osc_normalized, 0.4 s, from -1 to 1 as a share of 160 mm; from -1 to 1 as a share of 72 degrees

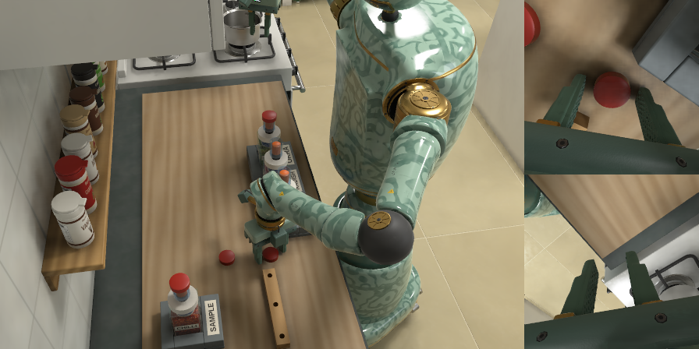R 301 -339 242, 1 0 -100, 91 -41 1, 32. L 378 287 24, -1 1 -100, -94 -35 0, 56. Base. Camera 517 1011 1037, -11 -69 -71, -99 16 0

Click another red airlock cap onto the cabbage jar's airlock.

[0.000, 0.000, 0.000, 0.000, 0.000, 0.000, 0.42, 0.000, 0.000, 0.000, 0.000, 0.000, 0.000, 0.74, 0.000, 0.000, 0.000]
